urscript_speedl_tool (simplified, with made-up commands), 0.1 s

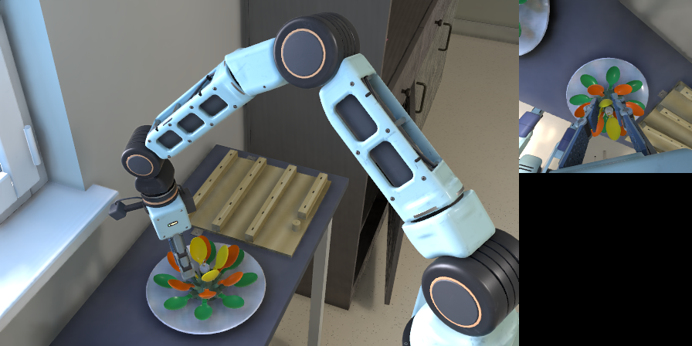R -151 867 810, 13 99 5, -40 1 92, 29. Base. Camera 968, 0 62 78, 100 0 0

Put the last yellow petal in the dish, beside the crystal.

speedl(in_tool([-0.001, -0.004, 0.007, 0.00, 0.00, 0.00]), a=5)
rq_move(203)
set_base([0.000, 0.000, 0.00])
